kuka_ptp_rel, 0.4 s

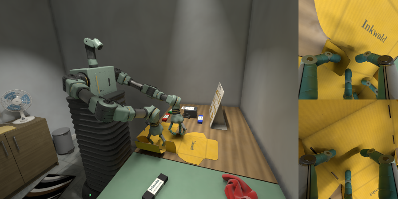R joints 73 20 -99 81 102 -69 47, 518 -27 23, 0 27 -96, 84 52 15, 70, tips 0 -42 145, 37 21 145, -39 22 145. L joints 60 12 -62 57 85 -90 -148, 635 74 35, 15 -19 -97, 84 -50 23, 39, tips 0 27 133, 25 -15 133, -23 -13 133. Torso joints 407. Base. Camera 835 -792 561, -41 87 -28, 91 41 -7

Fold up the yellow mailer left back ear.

R: GRIP(84.4)
R: SET_middle({middle_x 1.0, middle_y -0.5, middle_z 0.0})
L: PTP_REL {A1 0.75, A2 1.42, A3 -0.78, A4 1.28, A5 0.00, A6 -2.60, A7 1.88}
L: GRIP(23.6)
L: SET_thumb({thumb_x 0.0, thumb_y -4.7, thumb_z 0.0})
L: SET_index({index_x -5.8, index_y 4.0, index_z -0.3})
L: SET_middle({middle_x 6.5, middle_y 3.8, middle_z 0.0})
